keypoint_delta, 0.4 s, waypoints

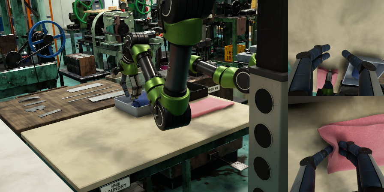R 117 561 1554, 9 99 6, 83 -11 55, 13, tips 0 -16 146, 12 14 146, -12 14 146. L -84 429 1420, 0 100 1, -63 0 78, 28, tips 0 23 145, 12 -22 147, -12 -22 147. Base. Camera 581, -2 29 96, 100 7 0

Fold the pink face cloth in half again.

R509488506510499506488502491t500509500i500494501m500493501 L500500501498500503504500496t500500500i500500500m500500500 B500500500
